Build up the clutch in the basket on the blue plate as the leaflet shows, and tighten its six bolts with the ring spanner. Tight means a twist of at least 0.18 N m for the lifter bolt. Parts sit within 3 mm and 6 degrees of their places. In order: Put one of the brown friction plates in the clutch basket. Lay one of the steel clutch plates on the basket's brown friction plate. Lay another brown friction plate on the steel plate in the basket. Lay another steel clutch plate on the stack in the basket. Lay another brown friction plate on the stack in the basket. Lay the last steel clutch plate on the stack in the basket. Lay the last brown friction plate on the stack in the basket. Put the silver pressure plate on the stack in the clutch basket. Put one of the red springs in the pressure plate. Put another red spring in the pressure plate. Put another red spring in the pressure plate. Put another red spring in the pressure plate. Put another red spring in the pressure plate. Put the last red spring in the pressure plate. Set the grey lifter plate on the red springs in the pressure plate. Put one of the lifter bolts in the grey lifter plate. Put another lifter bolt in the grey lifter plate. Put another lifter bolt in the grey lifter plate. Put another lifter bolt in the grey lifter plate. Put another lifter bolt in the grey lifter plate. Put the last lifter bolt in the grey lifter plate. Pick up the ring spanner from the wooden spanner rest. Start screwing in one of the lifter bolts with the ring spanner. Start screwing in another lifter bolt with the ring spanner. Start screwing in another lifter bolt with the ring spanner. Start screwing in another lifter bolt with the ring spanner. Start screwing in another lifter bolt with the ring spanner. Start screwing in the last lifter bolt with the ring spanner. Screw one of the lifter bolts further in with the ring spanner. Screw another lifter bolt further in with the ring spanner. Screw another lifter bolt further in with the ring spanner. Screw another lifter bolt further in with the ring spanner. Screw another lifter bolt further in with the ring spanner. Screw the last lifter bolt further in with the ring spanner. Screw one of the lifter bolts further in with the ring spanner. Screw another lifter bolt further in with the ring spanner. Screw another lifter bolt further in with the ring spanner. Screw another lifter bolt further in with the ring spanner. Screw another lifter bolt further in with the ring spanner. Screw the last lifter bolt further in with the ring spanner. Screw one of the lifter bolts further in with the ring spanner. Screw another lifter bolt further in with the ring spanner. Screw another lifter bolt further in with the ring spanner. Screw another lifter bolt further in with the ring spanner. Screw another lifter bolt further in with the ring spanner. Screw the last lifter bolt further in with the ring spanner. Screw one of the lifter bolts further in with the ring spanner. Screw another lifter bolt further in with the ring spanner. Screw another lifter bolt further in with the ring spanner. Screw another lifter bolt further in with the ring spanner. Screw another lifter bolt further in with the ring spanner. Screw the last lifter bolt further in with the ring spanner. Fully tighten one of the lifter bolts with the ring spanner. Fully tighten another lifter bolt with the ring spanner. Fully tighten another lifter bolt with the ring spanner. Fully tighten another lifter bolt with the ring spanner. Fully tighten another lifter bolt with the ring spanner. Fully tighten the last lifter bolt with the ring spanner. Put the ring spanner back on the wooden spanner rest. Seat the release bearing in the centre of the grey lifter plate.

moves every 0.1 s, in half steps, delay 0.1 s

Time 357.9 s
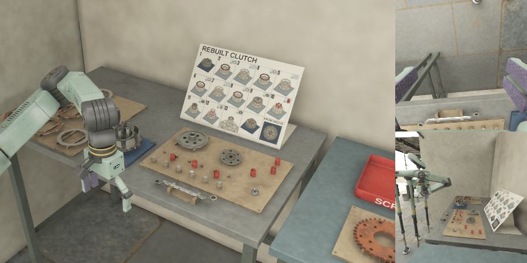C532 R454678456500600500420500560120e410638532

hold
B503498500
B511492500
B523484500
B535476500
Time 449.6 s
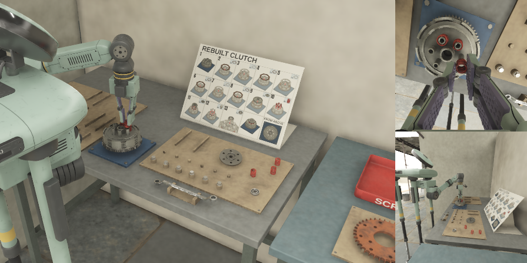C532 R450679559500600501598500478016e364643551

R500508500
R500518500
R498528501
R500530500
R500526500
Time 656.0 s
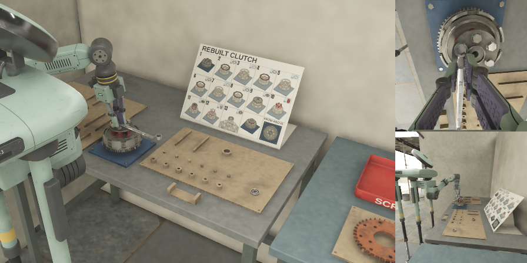C532 R443680555513599503560490580010e350643537

R474502493498618501500e503554528
R474502498501620502500e500520509
R475500504501616502500e498484492
R475500508503618501500e501464484
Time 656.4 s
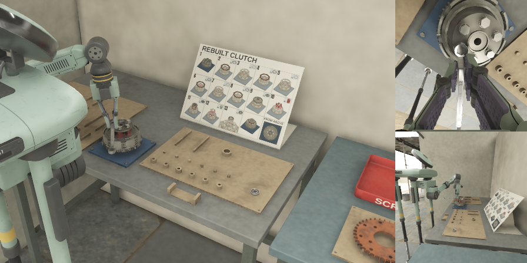C532 R438680553511599492599490510010e349654542

R478500514503618501500e504468491
R481500519503618501500e511472499
R485500523503618501500e515464499
R491500527502620499500e516466501
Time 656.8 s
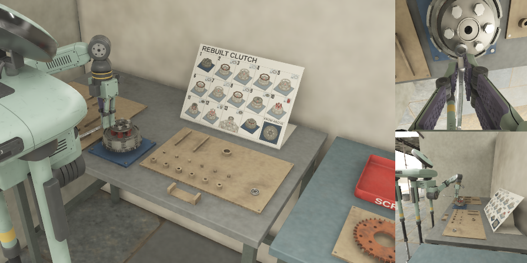C532 R434680555501599487574490433010e350648540

R497500529502624499500e520474508
R503500528502624499500e523478513
R509500527504622498500e521478510
R515500524503624496500e521482510
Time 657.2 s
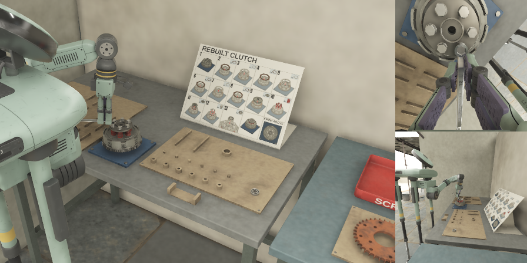C532 R432680560489599492486490402010e355642542

R520500521501626497500e519496515
R524500517501624497500e516498514
R528500510501624497500e511494508
R530500505499626498500e508506512
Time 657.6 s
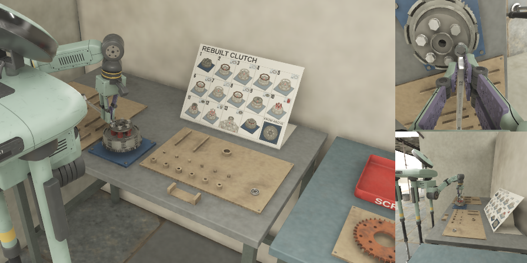C532 R435681564486599502421490440010e357641544

R530500498499624498500e504508507
R529500492496624497500e498506501
R527500486496624497500e495514503
R523500484497622499500e491516500
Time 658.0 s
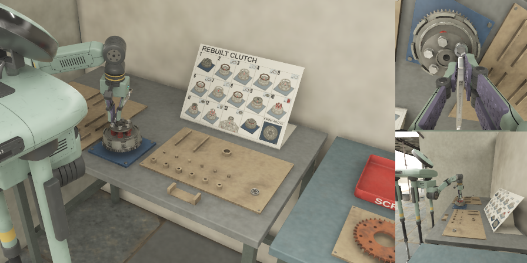C532 R440681565492599512403490522010e358641545

R519500484497608499500e493522504
R513498486497582499500e497530511
R507492492497546499500
R503484496499514498500
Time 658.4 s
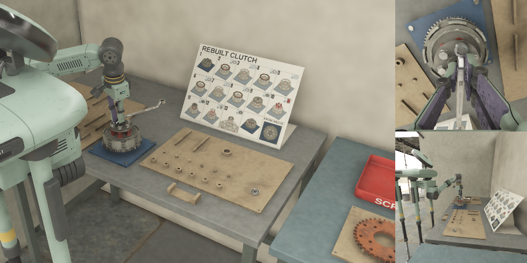C532 R443681562501599513440490579010e357646546

R499484503500480500500
R498492510500454500500
R497498515500424500500
R492500520502400499500e511452481
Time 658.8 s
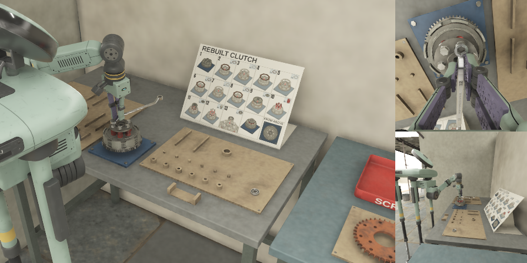C532 R443678563499599512426491567010e358644546

R489500517502384499500e512470494
R487500514502380499500e513486504
R488500506502380499500e512498510
R486498503500378500500e507498505
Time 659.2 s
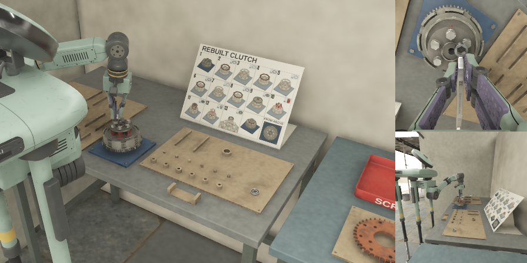C532 R441678567490599508401491491010e360637544

R489498497500378500500e504500503
R489498492500376500500e499500498
R494500488502380499500e496502497
R499500485502380499500e492506497
